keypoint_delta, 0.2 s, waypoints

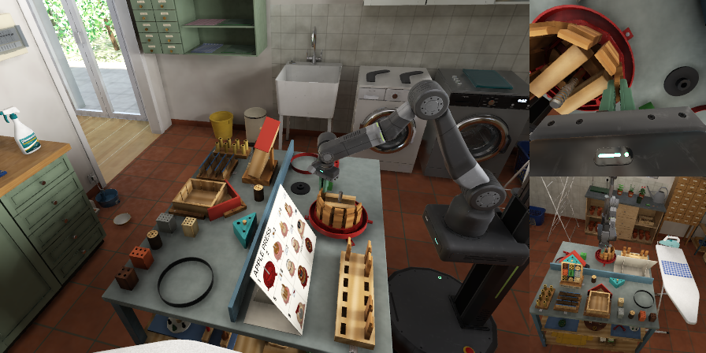R 219 831 1033, 0 100 0, -71 0 70, 7. Base. Camera 979, -2 59 81, 100 4 0

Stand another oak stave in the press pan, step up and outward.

R500501500508499492492499508
